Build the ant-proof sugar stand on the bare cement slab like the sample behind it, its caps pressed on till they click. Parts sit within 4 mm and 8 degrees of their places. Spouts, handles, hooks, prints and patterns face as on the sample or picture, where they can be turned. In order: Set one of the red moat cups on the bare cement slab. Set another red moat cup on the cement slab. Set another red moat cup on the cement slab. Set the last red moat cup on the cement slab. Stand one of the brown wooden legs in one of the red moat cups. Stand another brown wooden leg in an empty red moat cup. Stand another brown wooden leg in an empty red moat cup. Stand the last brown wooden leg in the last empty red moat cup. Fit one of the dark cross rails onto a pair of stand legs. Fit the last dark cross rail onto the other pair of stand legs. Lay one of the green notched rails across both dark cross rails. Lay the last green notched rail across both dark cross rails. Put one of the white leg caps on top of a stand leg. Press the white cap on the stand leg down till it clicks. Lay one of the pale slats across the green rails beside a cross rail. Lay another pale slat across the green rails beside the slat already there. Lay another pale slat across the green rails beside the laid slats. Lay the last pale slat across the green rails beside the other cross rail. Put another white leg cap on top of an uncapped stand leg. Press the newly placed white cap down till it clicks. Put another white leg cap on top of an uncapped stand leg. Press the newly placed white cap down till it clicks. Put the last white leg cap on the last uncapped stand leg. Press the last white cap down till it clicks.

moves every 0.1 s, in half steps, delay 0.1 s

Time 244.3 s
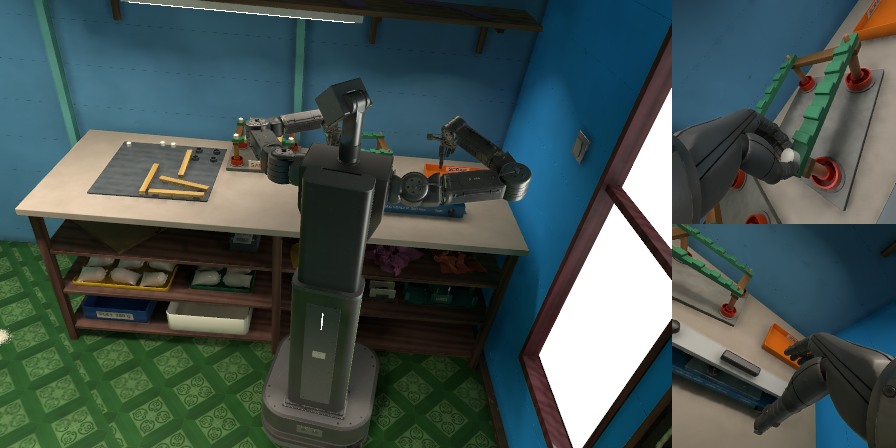C536 R615725671500600500522500598081t513490603i518589604m503590605r489590602l476588586e648692583 L518753734500600500461500408015t512476605i518448606m503448605r490454602l477453591e442712677

hold
L498500496
L497504497
hold
L499502499
hold
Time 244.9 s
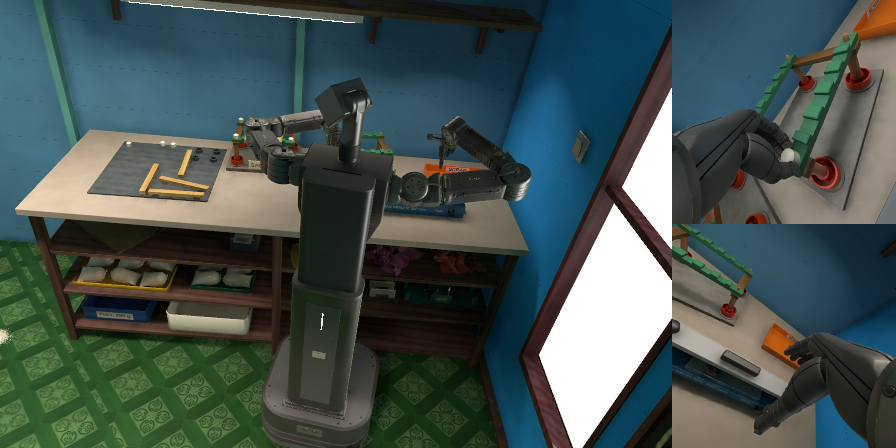C536 R615725671500600500522500598081t513490603i518589604m503590605r489590602l476588586e648692583 L518754734500600500461500408015t512476605i518449606m503448605r490454602l477453591e442713677

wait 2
L499500499t501496499i499503499m500501499
Lt501500500i500501500m500501500
Lt500501500i500499500m500499500r500499500l500499500
L497496497t500502500i500498500m500498500r500498500l500498500
L498492496t500502500i500497500m500497500r500497500l500497500
L497484497t500503500i500497500m500497500r500496500l500496500
L494472497t500507500i500491500m500492500r500489500l499489500
